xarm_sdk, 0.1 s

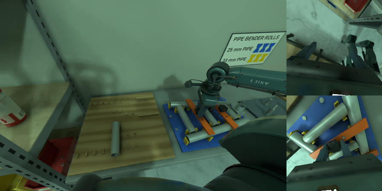R 327 -426 79, 0 0 -100, 80 -61 0, 39. L 201 421 175, 0 0 -100, 8 -100 0, 110. Base. Head -24 40. Camera 107 -35 480, 70 -31 -64, -41 -91 0
right.set_servo_cartesian([327.3, -425.9, 78.8, -180.0, 0.0, 52.7])
right.set_gripper_position(301)
left.set_servo_cartesian([200.9, 421.0, 175.1, -179.7, 0.0, 4.7])
left.set_gripper_position(850)
base.move(0.0, 0.0, 0.0)
head.move(-23.9, 40.0)

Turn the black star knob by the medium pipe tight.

right.set_servo_cartesian([325.9, -426.4, 78.8, -180.4, -0.2, 24.2])
right.set_gripper_position(238)
left.set_servo_cartesian([200.9, 420.8, 175.2, -179.7, 0.0, 4.7])
base.move(-0.1, 0.0, 0.0)
